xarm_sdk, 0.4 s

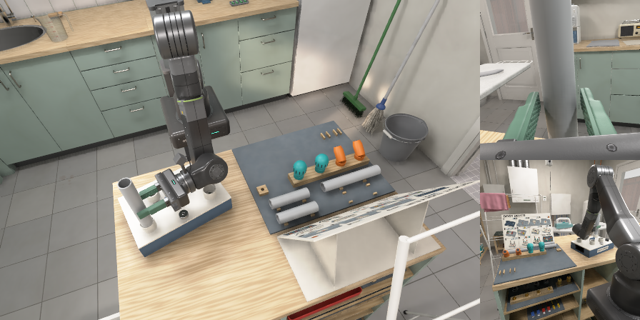R 597 -251 170, 25 -97 0, -97 -25 0, 44. Base. Camera 1084 -108 800, -64 19 -74, 33 94 -5
arm.set_servo_cartesian([597.5, -250.8, 170.4, 108.7, -89.9, -4.3])
arm.set_gripper_position(338)
base.move(0.0, 0.0, 0.0)

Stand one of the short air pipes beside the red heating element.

arm.set_servo_cartesian([592.1, -187.0, 180.4, 178.6, -85.0, -74.9])
base.move(-0.1, -0.1, 0.0)
